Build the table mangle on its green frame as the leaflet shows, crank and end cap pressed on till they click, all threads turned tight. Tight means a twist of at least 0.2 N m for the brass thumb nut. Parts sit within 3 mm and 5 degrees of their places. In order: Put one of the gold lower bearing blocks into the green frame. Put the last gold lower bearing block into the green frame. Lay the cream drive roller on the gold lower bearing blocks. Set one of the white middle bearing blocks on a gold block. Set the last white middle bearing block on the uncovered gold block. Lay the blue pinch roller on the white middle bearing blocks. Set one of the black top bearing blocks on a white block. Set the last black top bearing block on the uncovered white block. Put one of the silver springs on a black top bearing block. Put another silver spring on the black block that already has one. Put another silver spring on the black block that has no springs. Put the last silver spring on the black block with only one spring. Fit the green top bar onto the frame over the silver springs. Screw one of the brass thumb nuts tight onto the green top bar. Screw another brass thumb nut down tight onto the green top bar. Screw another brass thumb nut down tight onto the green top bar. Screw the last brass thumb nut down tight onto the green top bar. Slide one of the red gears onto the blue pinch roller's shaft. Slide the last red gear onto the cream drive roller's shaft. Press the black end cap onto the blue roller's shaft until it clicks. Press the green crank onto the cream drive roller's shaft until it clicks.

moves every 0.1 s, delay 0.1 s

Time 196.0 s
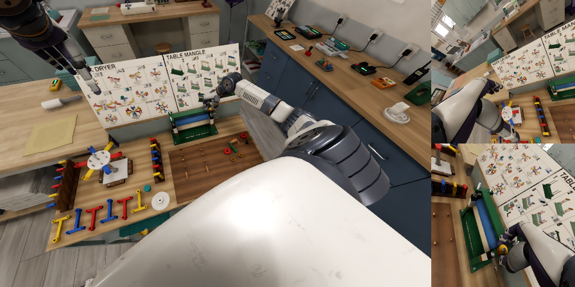C557 R494643400500600500415500553015t507531623i524558623m507563625r490543556l478542551e574598334 L421554336500600500562500421096t515512623i521394624m504394625r487393622l472396602e386527253 E461557

R501499505500507500500
Rt518526490m498484493
hold
hold
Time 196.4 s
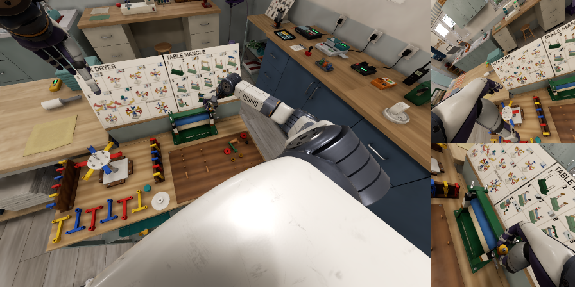C557 R494643400499600499420500560014t507531623i524558624m506563625r490543556l478542551e575598333 L421554336500600500562500421096t515512623i521394624m504394625r487393622l472396602e386527253 E461557

R501499505501509500500t518527489i498493497m499486493
R501499505501517500500
R502499505500520500500
R500500502500518500500t516527489i497489496m500489495
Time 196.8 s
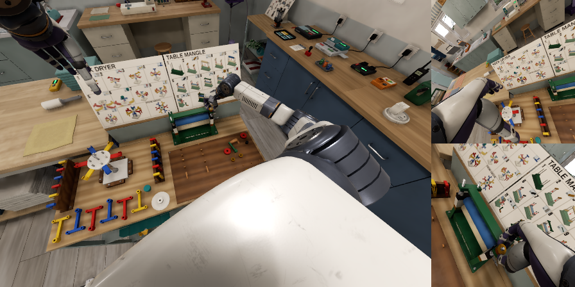C557 R495643401500600500429500571014t511532623i524562624m505559623r490543556l478542551e575599332 L421554336500600500562500421096t515512623i521394624m504394625r487393622l472396602e386527253 E461557

R498499500500511500500i497486495m501496499
hold
hold
hold
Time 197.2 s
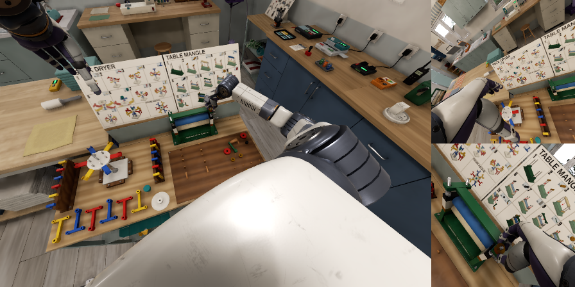C557 R495643401499600500438500579013t512532623i525563625m505557623r490543556l478542551e574601331 L421554336500600500562500421096t515512623i521394624m504394625r487393622l472396602e385527253 E461557

R497500500500501500500t512520493i497488496m500497499
Rt504507499i499496499m500499500
Rt500499500i500501500m500501500
Rt500497500i500504500m500503500
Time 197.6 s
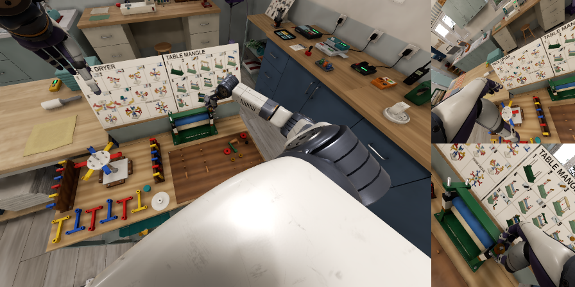C557 R495643401499600500439499579014t511531624i525563625m506557623r490543556l478542551e574601331 L421554336500600500562500421096t515512623i521394624m504394625r487393622l472396602e385527253 E461557

R498500499t501496499i500506500m500506500
Rt504495500i499506500m500510501r500498504l500499504
Rt505495501i499502501m501511503r500499504l500499503
Rt506497501m501506502r500498507l501498506
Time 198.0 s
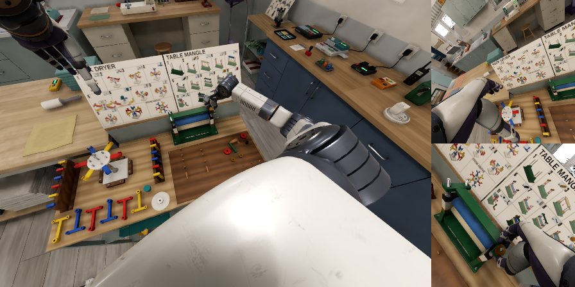C557 R494643401499600500439500579026t512526623i525569625m506565623r490542558l478541552e574601330 L421554335500600500562500421096t515512623i521394624m504394625r487393622l472396602e386527252 E461557

R500500500500497500500t502499501l501500503
R499501499500482499500t500501500i499500500r500500504l500500503
R498501497500466499500r500500502l500500502
R499500498500458500500r500500502
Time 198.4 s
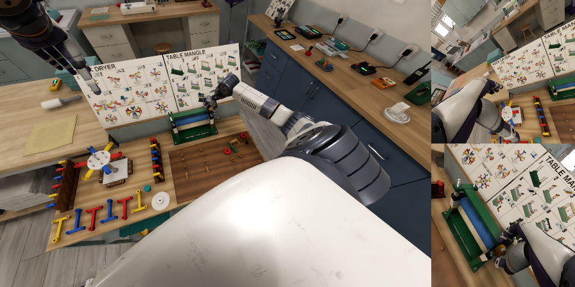C557 R494643400500600500426500567030t515524624i524568625m507569625r490541564l478540557e575600331 L421554336500600500562500421096t515512623i521394624m504394625r487393622l472396602e386527253 E461557

R501500499499457501500
R502500500499456501500r500500502l501500501
R501500500500459501500
R500500500500474500500
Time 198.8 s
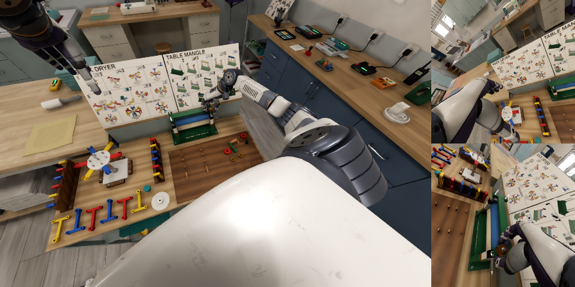C557 R494643400500600500401500512029t515524624i523569625m507569625r490541566l478540559e571595337 L421554335500600500562500421096t515512623i521394624m504394625r487393622l472396602e385527252 E461557

R499500500500489500500l500499501
hold
hold
hold
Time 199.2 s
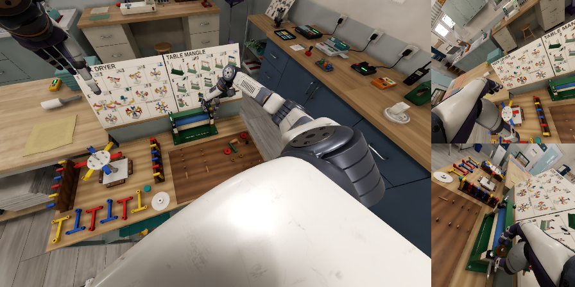C557 R494643400500600500400500495029t515524624i523569625m507569625r490541566l478539560e566594339 L421554335500600500562500421096t515512623i521394624m504394625r487393622l472396602e386527252 E461557

R500500500
Rt500511500i500489500m500489500
hold
Rt500506500i500497500m500496500
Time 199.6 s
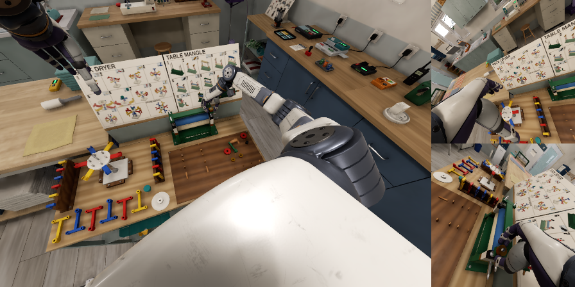C557 R494643400500600500400500495021t515528624i524564626m507564625r490541566l478539560e566594339 L421554335500600500562500421096t515512623i521394624m504394625r487393622l472396602e386527252 E461557

Rt501507497i500500498m499500498r500500499l501500499
Rt502518494i499496497m499495496r500500497l501500497
Rt503527489i498489495m499489494
R499499500500504500500t502525490r500500497
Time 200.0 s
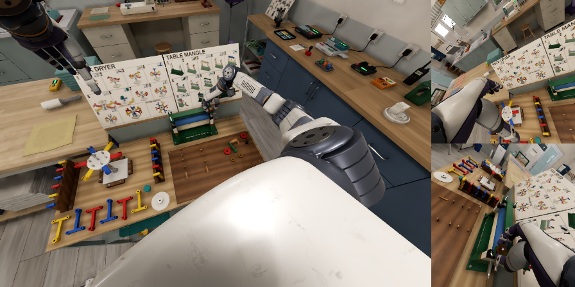C557 R494643400500600500400500495017t515531624i523562624m506564624r490540565l479539558e566594339 L421554335500600500562500421096t515512623i521394624m504394625r487393622l472396602e385527252 E461557

R499499500500510500500t502525490i498487496m500487495r500500497l501501497
R498499500500514500500
R498499500500516500500i499489497r500500497
R499499501501516500500t504526490r500500497l500500498
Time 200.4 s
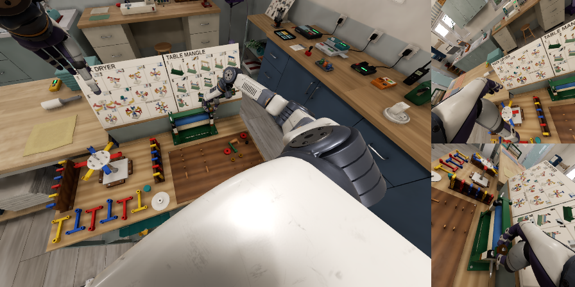C557 R494643400500600499400500510015t513531624i523559624m507563625r490540561l479540555e569595338 L421554336500600500562500421096t515512623i521394624m504394625r487393622l472396602e385527253 E461557

R499499501501516500500
R499499502500516500500t507526490m498486494r500501497l500500498
R499499503500517500500
R500499503500517500500t510527490i498493497r500501498l500501499
